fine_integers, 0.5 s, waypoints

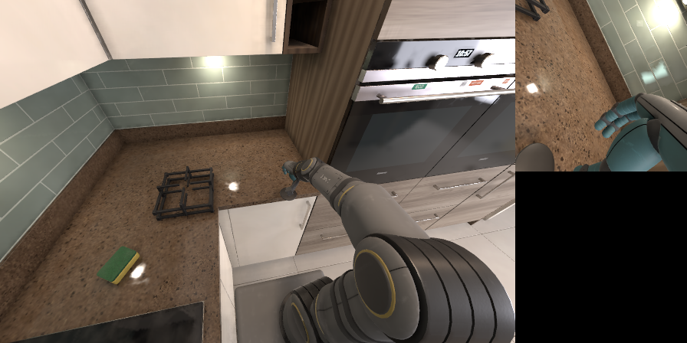R 467 -69 143, 25 -18 -95, 95 25 20, 46, tips 13 10 105, 18 69 106, 4 69 105. Base. Head -11 43. Camera 20 143 618, 72 -13 -68, -18 -98 0
46655,-6886,14299,17522,22203,109,4577,1264,1034,10463,1755,6864,10561,356,6878,10518,0,0,0,-1836,7493

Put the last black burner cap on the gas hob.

47841,-9174,4788,18198,24464,1892,4569,1284,1044,10461,1782,6823,10552,282,6893,10499,9,1,1,-1833,7493
